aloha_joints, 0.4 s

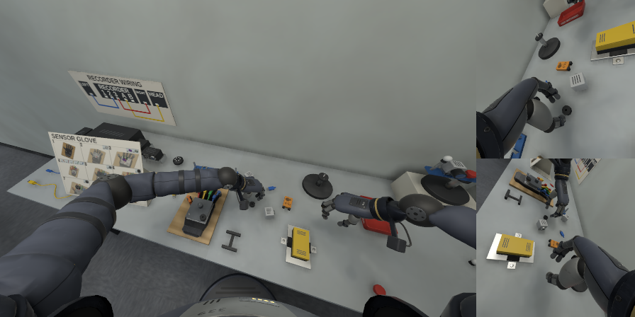R joints 61 97 -93 127 92 -28 -30, 340 -330 143, 0 0 -100, 64 77 -1, 30, tips 15 24 125, 24 70 125, 7 70 125, -10 40 66, -21 39 60. L joints 60 22 -92 94 53 -43 13, 459 -64 61, -1 0 -100, -40 92 0, 36, tips 15 -21 124, 24 -72 125, 6 -72 125, -10 -40 66, -21 -39 59. Torso joints 798. Base. Head 0 48. Camera 129 -1 688, 67 0 -74, 0 -100 0
[1.049, 0.380, -1.607, 1.648, 0.933, -0.756, 0.231, 0.37, 0.015, -0.021, 0.124, 0.024, -0.072, 0.125, 0.006, -0.072, 0.125, -0.010, -0.040, 0.066, -0.021, -0.039, 0.059, 1.057, 1.701, -1.627, 2.222, 1.605, -0.491, -0.532, 0.31, 0.015, 0.024, 0.125, 0.024, 0.070, 0.125, 0.007, 0.070, 0.125, -0.010, 0.040, 0.066, -0.021, 0.039, 0.060, 0.798, 0.000, 0.000, 0.000, 0.000, 0.836]

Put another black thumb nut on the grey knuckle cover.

[0.989, 0.362, -1.605, 1.605, 0.830, -0.734, 0.295, 0.37, 0.015, -0.022, 0.124, 0.024, -0.072, 0.125, 0.006, -0.072, 0.125, -0.010, -0.040, 0.065, -0.021, -0.039, 0.059, 1.057, 1.701, -1.627, 2.221, 1.606, -0.490, -0.534, 0.32, 0.015, 0.024, 0.125, 0.024, 0.069, 0.125, 0.007, 0.070, 0.125, -0.010, 0.040, 0.065, -0.022, 0.040, 0.059, 0.798, 0.000, 0.000, 0.000, -0.001, 0.835]
